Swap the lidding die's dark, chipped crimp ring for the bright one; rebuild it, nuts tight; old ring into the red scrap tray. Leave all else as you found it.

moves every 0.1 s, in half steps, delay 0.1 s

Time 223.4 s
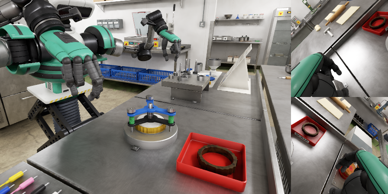C520 R465535348500600500588500453044t515517625i523576626m506576625r490540566l479539559e363517356 L531533470506600496423507563020t515477624i515429626m506456574r490460566l478461559e498536556

hold
hold
hold
hold
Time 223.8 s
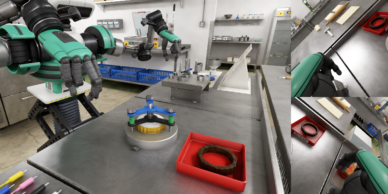C520 R465535347500600500588500453044t515517625i523576626m506576625r490540566l479539559e363516356 L532533470506600496423507563020t515477624i515429626m506456574r490459566l478461559e498536556

hold
hold
hold
hold
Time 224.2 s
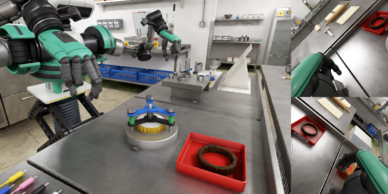C520 R465535347500600500588500453044t515517625i523576626m506576625r490540566l479539559e363516356 L532533470506600496423507563020t515477624i515429626m506456574r490459566l478461559e498536556

done
